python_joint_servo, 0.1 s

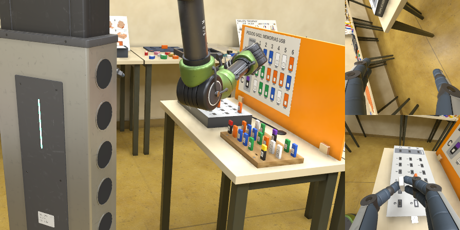R joints 14 10 96 57 -106 27, 605 -172 907, 64 45 -62, 67 -73 16, 5, tips 0 -12 145, 12 10 146, -12 10 146. L joints 0 -9 119 0 -104 0, 510 221 865, 72 0 -69, -69 0 -72, 126, tips 0 75 145, 12 -74 147, -12 -74 147. Torso joints 623. Base. Camera -800 -544 1263, 89 34 -31, 37 -93 5
right.servo_j([0.238, 0.168, 1.675, 0.997, -1.856, 0.477])
right.gripper.move(0.005)
right.move_thumb(0.000, -0.012, 0.145)
right.move_index(0.012, 0.010, 0.146)
right.move_middle(-0.012, 0.010, 0.146)
left.servo_j([0.002, -0.149, 2.073, 0.002, -1.814, -0.001])
left.gripper.move(0.126)
left.move_thumb(0.000, 0.075, 0.145)
left.move_index(0.012, -0.074, 0.147)
left.move_middle(-0.012, -0.074, 0.147)
torso.move(0.623)
base.move(0.000, 0.000, 0.000)

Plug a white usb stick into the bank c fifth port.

right.servo_j([0.232, 0.183, 1.542, 1.067, -1.767, 0.519])
right.gripper.move(0.000)
right.move_thumb(0.000, -0.005, 0.142)
right.move_index(0.012, 0.004, 0.144)
right.move_middle(-0.012, 0.004, 0.143)
